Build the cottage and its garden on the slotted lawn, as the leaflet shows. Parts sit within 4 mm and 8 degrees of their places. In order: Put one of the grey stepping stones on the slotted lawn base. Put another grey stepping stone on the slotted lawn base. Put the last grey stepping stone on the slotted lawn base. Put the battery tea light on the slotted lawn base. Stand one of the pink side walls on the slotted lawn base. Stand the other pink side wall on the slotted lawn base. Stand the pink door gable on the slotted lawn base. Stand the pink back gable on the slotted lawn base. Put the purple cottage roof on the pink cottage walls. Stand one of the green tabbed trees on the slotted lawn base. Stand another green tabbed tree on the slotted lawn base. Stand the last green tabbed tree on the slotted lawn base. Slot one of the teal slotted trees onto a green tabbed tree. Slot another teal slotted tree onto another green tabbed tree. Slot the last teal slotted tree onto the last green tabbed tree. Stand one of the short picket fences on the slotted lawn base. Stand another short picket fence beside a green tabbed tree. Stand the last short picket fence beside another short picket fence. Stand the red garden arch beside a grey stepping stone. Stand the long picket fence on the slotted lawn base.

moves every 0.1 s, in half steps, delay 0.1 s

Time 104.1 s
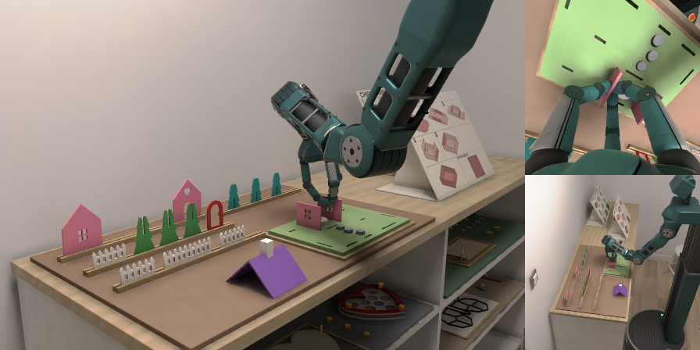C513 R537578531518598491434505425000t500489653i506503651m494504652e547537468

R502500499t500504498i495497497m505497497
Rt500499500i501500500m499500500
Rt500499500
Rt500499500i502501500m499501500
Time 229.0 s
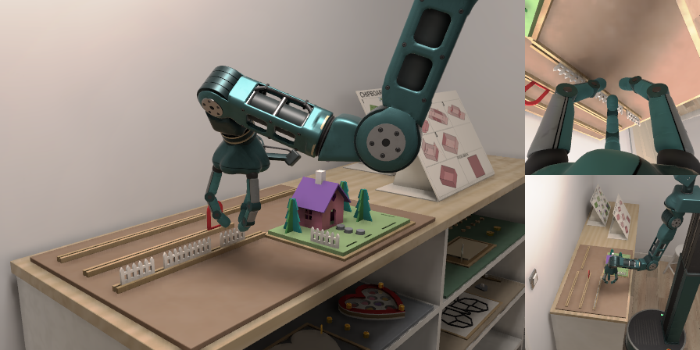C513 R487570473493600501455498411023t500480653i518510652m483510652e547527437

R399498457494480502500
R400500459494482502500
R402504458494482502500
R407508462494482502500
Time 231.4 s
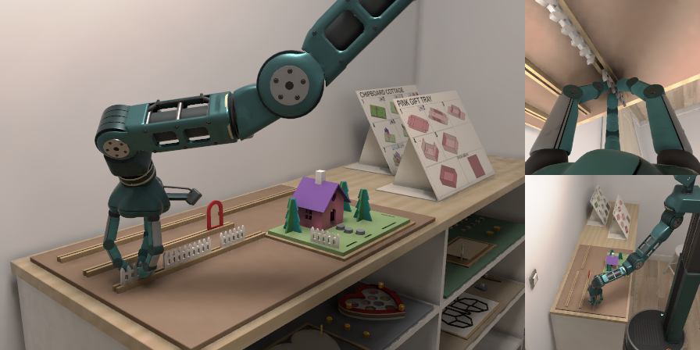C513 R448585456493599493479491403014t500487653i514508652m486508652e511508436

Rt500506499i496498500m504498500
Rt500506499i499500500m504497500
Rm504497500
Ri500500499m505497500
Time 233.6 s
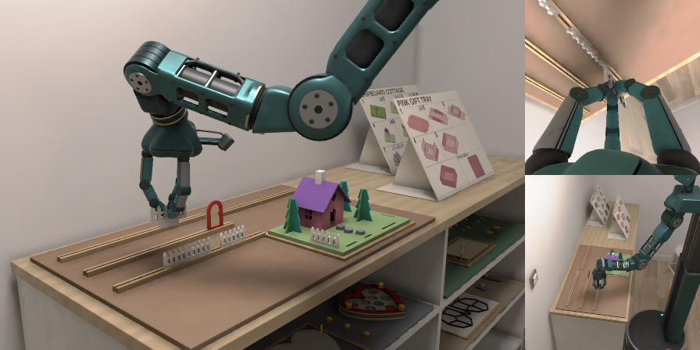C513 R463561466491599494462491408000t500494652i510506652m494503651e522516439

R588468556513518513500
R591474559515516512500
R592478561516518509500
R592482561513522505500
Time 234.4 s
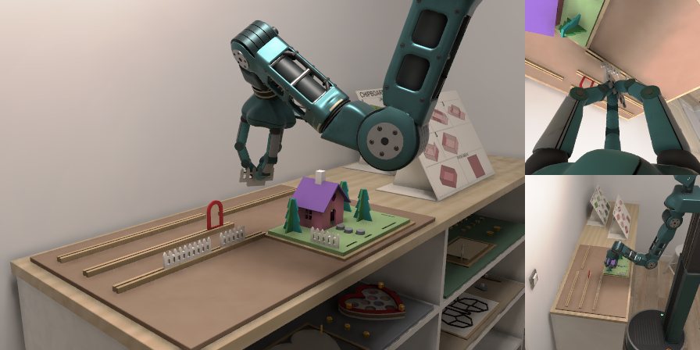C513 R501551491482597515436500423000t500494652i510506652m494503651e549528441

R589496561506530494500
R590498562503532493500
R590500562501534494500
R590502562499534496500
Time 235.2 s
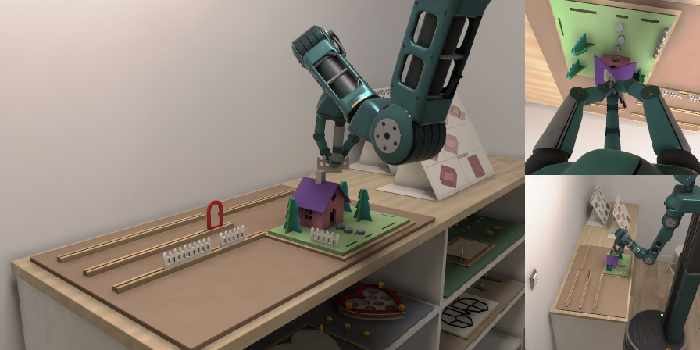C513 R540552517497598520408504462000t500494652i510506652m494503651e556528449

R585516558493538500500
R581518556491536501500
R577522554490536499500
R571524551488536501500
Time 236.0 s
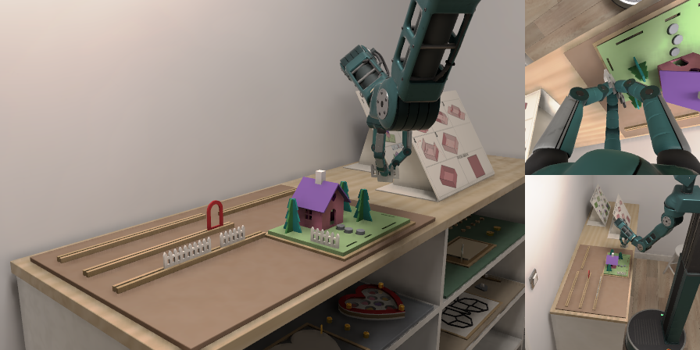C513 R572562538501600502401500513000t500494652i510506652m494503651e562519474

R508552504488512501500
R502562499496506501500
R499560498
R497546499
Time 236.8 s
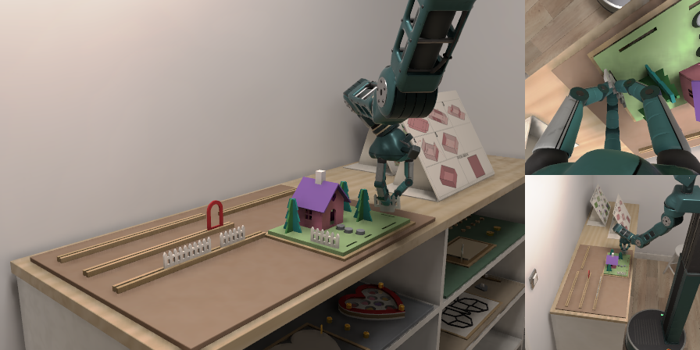C513 R573580539500600495402501522000t500494652i511506652m494504651e563514480

hold
R500502500
R502504499500496500500
R502504499500494500500
R502506499
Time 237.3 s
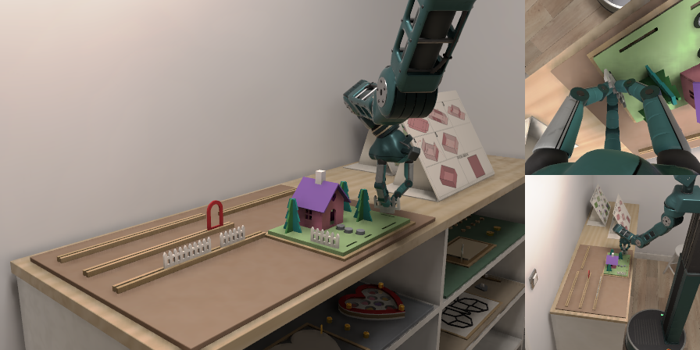C513 R573580539500600495402501521000t500494653i511506652m494504652e563515480

R500506500500498500500
R500506500
R501506502
R499508503
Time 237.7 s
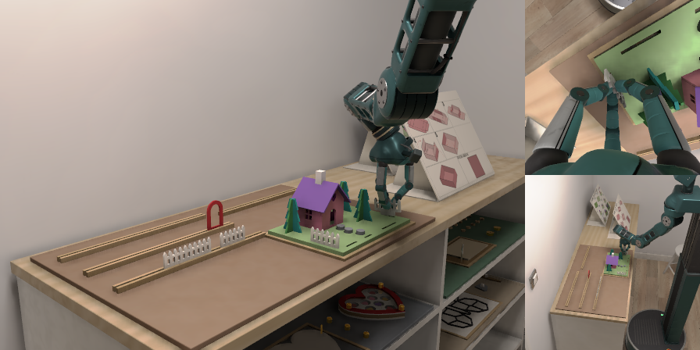C513 R573582539500600495402501518000t500494653i511506652m494504652e563515480

R498506501
R499504498502500503500
R501504497506500506500
R503508498508500509500
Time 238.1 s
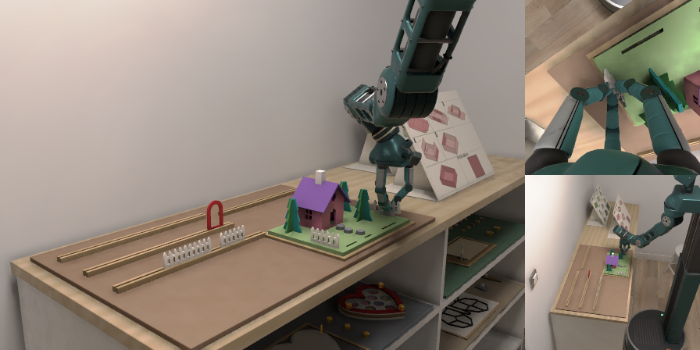C513 R573583539499600496402500518001t500494653i511506652m494504652e564515480

R503508498509500510500
R503508498509500510500t500513493i484491491m514492491
R502508496507500507500t500512493i485491491m513493491
R502506499503500505500
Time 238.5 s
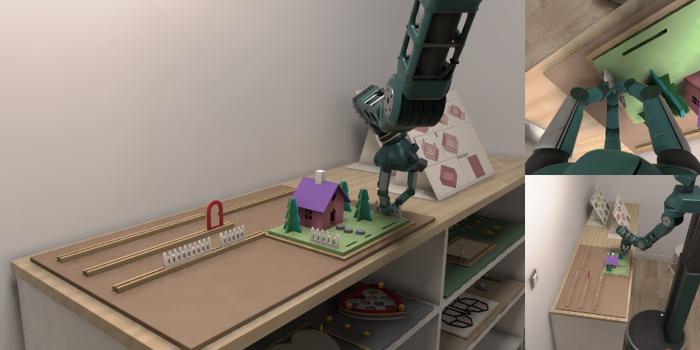C513 R574584539492600502402492518000t500494653i511506652m494504652e566518475

Rt500514492i483490490m515491490
Rt500515491i482489488m517490488
Rt500516490i480488486m518489487
Rt500513493i484491491m514492491
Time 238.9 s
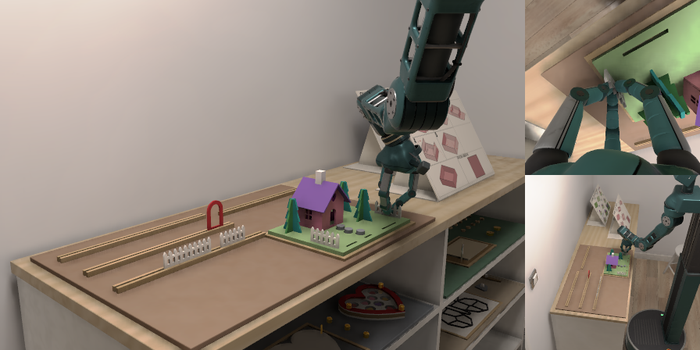C513 R574584539490599504402489518000t500494652i511506652m494504651e566519474

Rt500504498i495497497m505497497
Rt500499500i501500500m499500500
Rt500499500i501501500m499501500
Rt500498500i501501500m499501500
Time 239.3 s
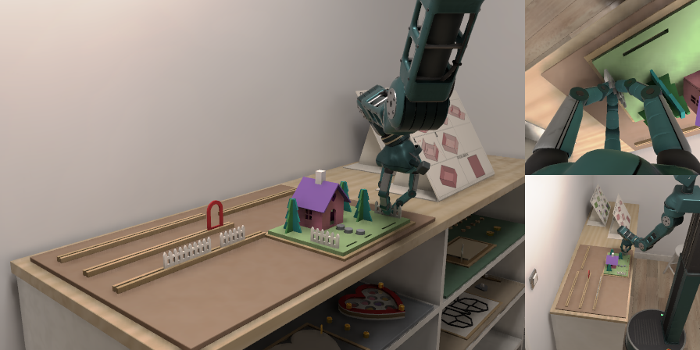C513 R574584539490599504402489518001t500494653i511507652m493504652e567519474

Rt500498500i501501500m498501500
Rt500493500i504503500m496503500
R499498498t500488499i507504500m494504500
Rt500492500i505503500m494503501
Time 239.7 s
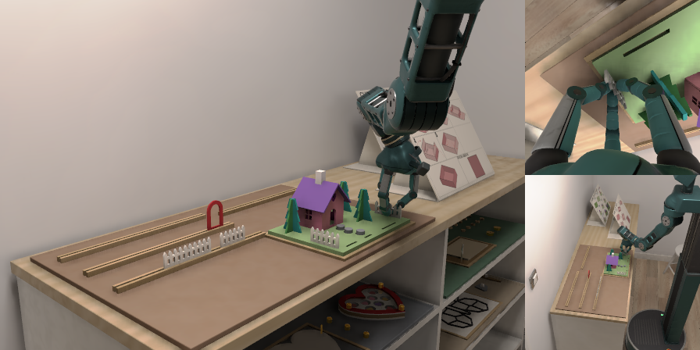C513 R574585539490599504402489518009t500489653i514508652m490506652e566519474

Ri501501500
R500496500i498499500
R500484500
R499466498500498500500i498499500
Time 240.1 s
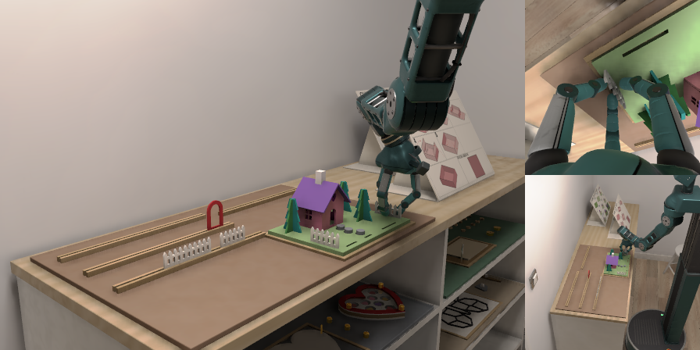C513 R574585538490599504402489518021t500481653i518510652m485509653e566519474

R492442496500496500500
R483424492501492502500
R467414486499484503500
R454418478502476503500t500498500i501501500m498501500
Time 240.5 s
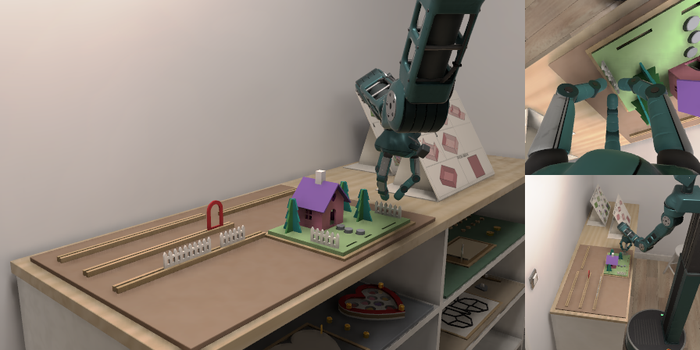C513 R572573538490599504402489515020t500481653i516509652m485509653e566520472

R450432476507470503500
R449446474511466502500t500499500m498501500
R445456472513464501500
R441462470511462502500
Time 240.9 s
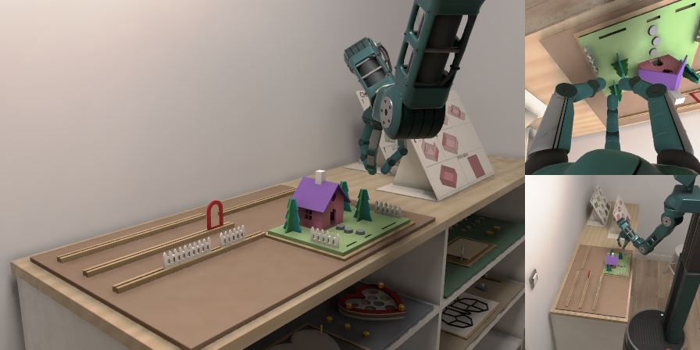C513 R562558533487599507401487494023t500480653i517510652m483510653e563522467

R435466469508462502500
R431472469507462503500
R428476469505462504500
R426482465502462503500
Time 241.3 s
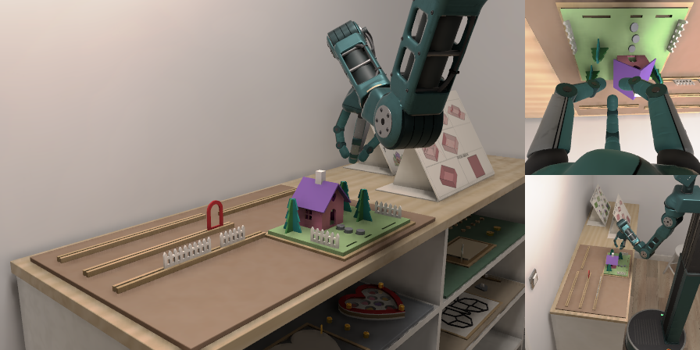C513 R548551527484598510407488466023t500480653i517510652m483510653e559525461

R423486465499462506500
R421490464496464505500
R418496464494464506500
R418502464492462506500
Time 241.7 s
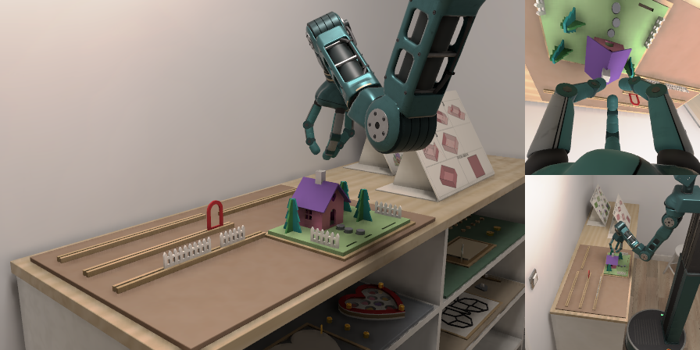C513 R531547519479598505420486442023t500480653i517510652m483510653e555525457

R418506464488464503500
R418512464485464503500
R418518464488464503500
R419524465492464503500
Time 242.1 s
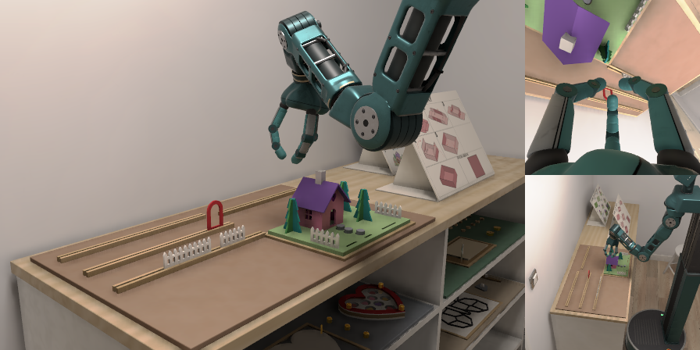C513 R514549511477597491439478424023t500480653i517510652m483510653e549524458

R423532465496464505500
R426542465500464507500
R430554468500464507500
R437564470500468507500
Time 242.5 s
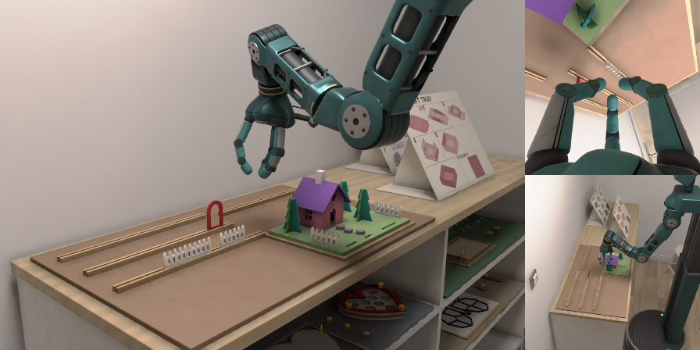C513 R499554505478596482459474412023t500480653i517510652m483510653e544523456

R452572479501476504500
R469572487501486504500
R484558494499494503500
R495542496501498502500
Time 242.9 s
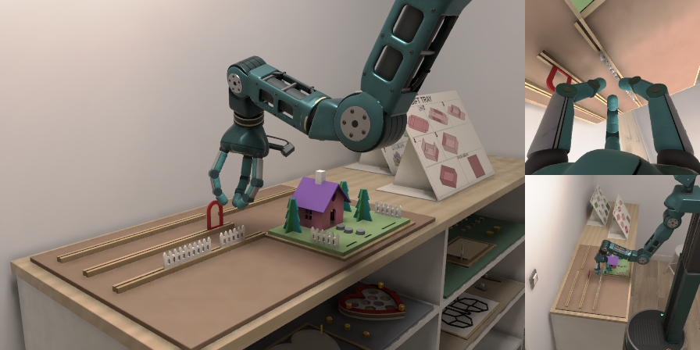C513 R486570499479595477481473406023t500480653i517510652m483510653e543524453

R500524500
R502512499
R501504502
R500504500
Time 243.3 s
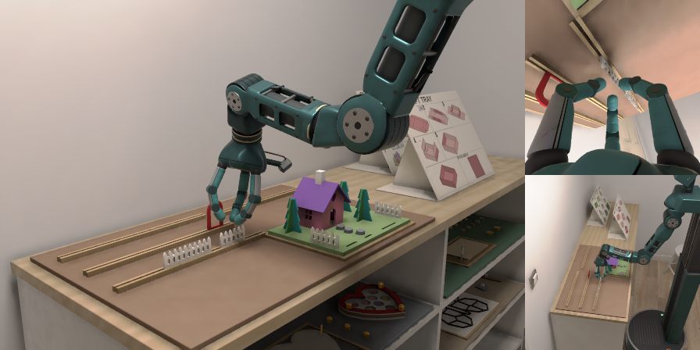C513 R485576498479595477482473405023t500480653i517510652m483510653e544524452

hold
R500500500
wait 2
R500508500
R499518498
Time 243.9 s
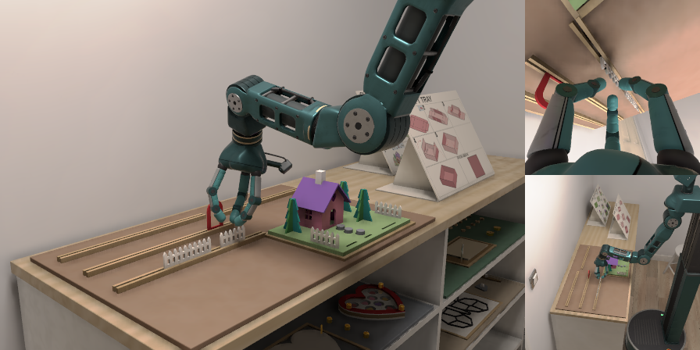C513 R485577498479595477482473405023t500480653i517510652m483510653e544524452

R501528497
R502534499t500503500i498499500m503498500
R500530500t500506500i496498500m505497500
R500520500i496498500
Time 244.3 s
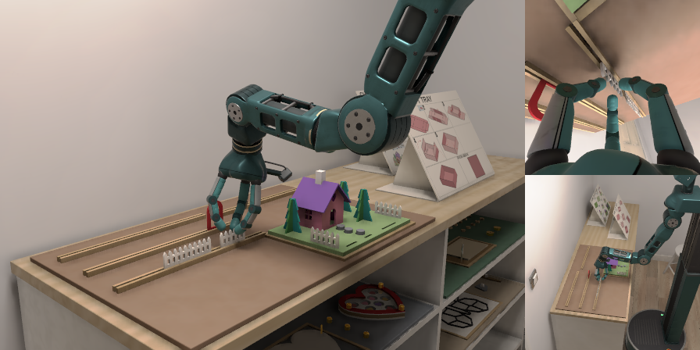C513 R485582498479595477482473405022t500481653i517510652m483510653e544524452

R500510500t500506500i496497500m505497500
Rt500506500i496497500m505497500
R500500500t500506500i496497500m505497500
Rt500506500i495497500m505497500
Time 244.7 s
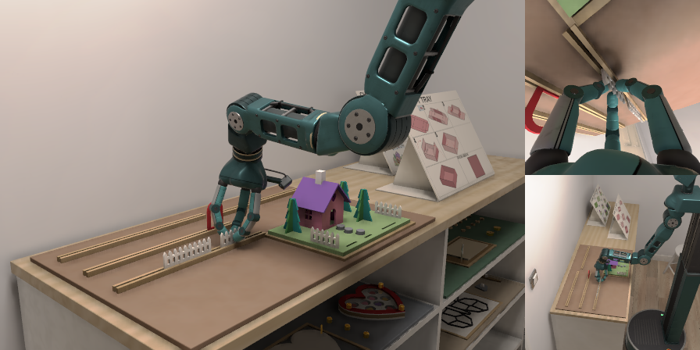C513 R485585498479595477482473405009t500488653i512507653m489506653e544524452

Rt500506499i500500499m505497499
Rt500505497i494497496m505497496
R500498500t500510493i486492491m512493491
R500490500t500515490i479488486m518489486
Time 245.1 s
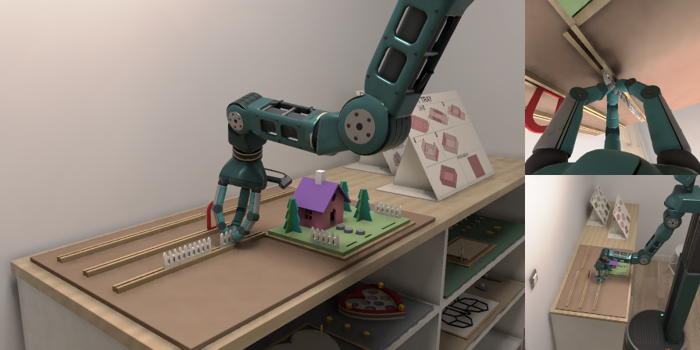C513 R485585498479595477482473405003t500492653i512507653m493504653e544524452

R502480499t500516490i478488486m519489486
R509466499t500515491
R522456497
R551456497502500496500
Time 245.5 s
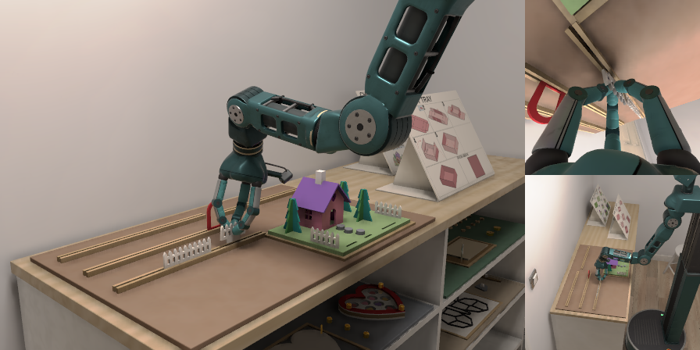C513 R486581498479595477482473405000t500493652i510506652m494503651e545524451

R579460495
R596468493503498493500
R605476492503498493500
R610484491503500493500
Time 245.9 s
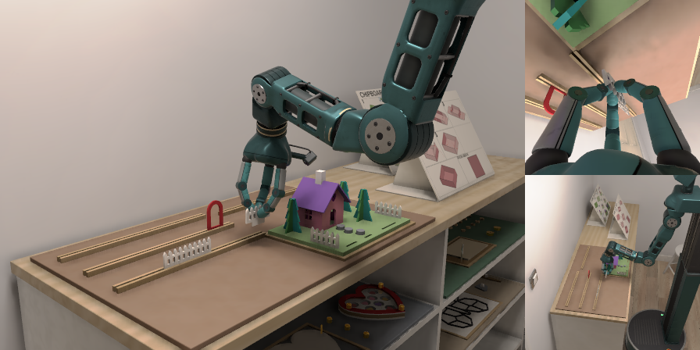C513 R498573497481596479481475405000t500493652i510506652m494503651e553528446

R610490491503500493500
R610496491504500492500
R608500492504500492500
R596506493503498493500
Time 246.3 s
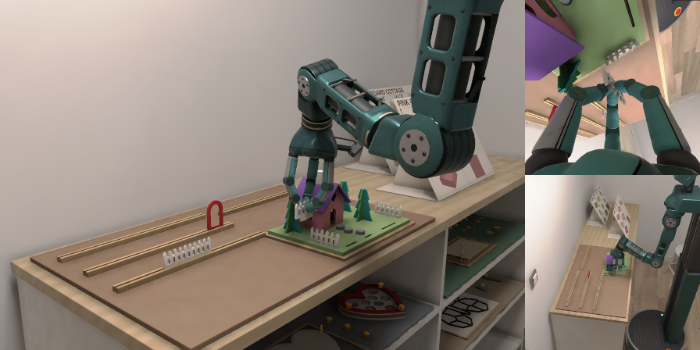C513 R524569495486597482480479404000t500493652i510506652m494503651e565530437

R580512494504498495500
R555522496
R529528497501500497500
R513534498
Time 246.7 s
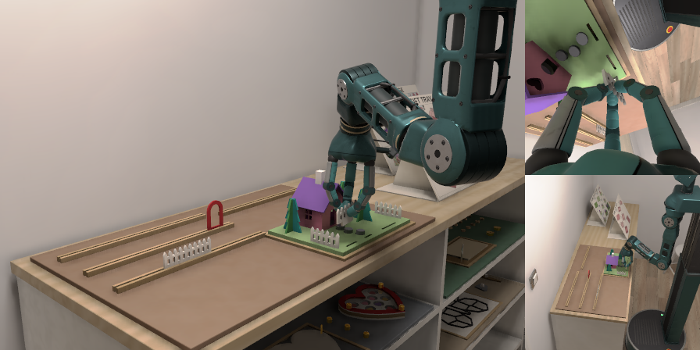C513 R542572493489598484480482404000t500493652i510506652m494503651e570531428

R503536501
R500528500502500499500
R500516500
R500506500
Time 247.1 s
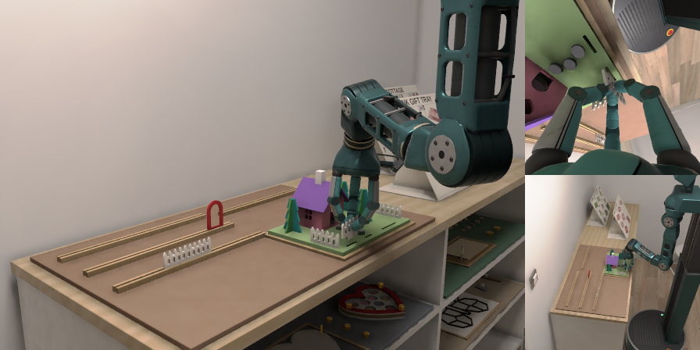C513 R543579493490598484480482404000t500493652i510506652m494503651e571531426

hold
hold
R500502500
R501506502499500498500
R503508501
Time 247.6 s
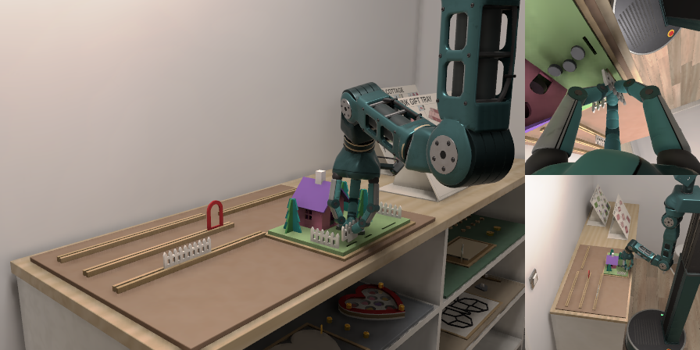C513 R543580493490598484480483404000t500493652i510506652m494503651e571531425

R501506502
R500506500
R500508500
R499508498
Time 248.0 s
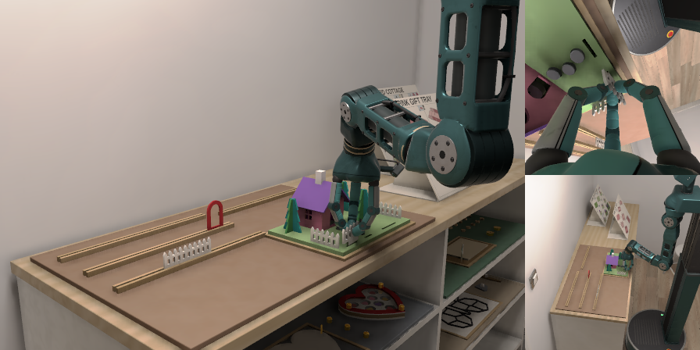C513 R544581493491598484480482404000t500493652i510506652m494503651e571531426

R499506498
R499506498498498501500
R500506500495498503500
R503506501493500507500
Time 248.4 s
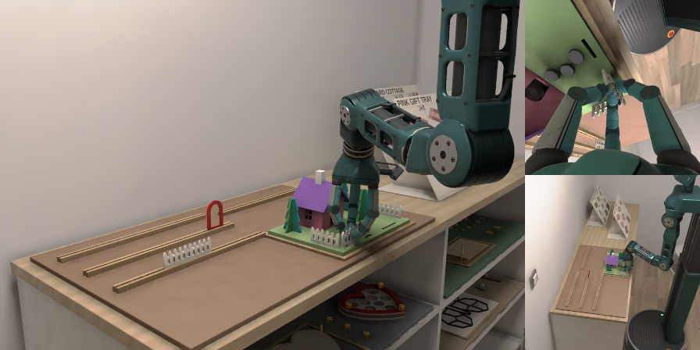C513 R543583493490598483481482404000t500493652i510506652m494503651e571531425

R504508502490500509500
R505510504490500509500
R505510504490500507500
R504506502493500504500
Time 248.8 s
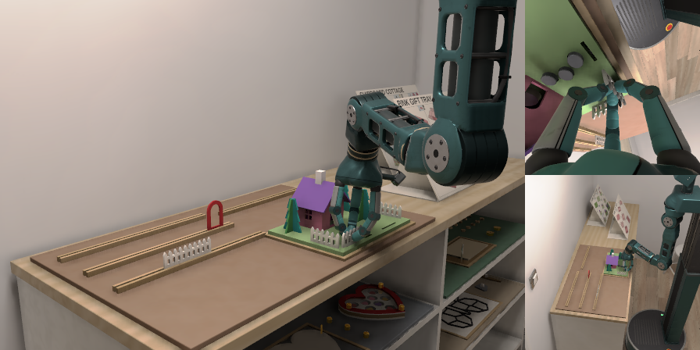C513 R544584494484596477482474405000t500493652i510506652m494503651e570531428

hold
hold
Ri480488487m518490488
Rt500508495i485492491m512493492
R502502499t500497499i497498497m500500498
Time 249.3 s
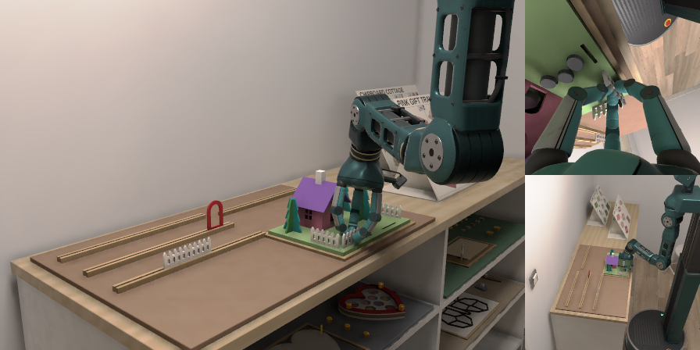C513 R544585494482595474483471406000t500493652i510506652m494503651e569531429

Rt500489501i505503500m491505501
Rt500489501i506503500m490506501
Rt500490501i506503501m489506502
Ri503502501m495503501
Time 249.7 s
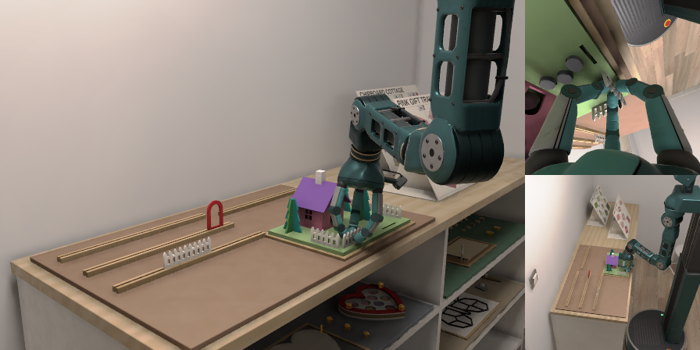C513 R544585494482595474483471406013t500486651i514508652m488507651e570531429

R498500501t500494502i501500501m499501501
Rt500489502i504502500m497502500
Rt500488502
Rt500488503
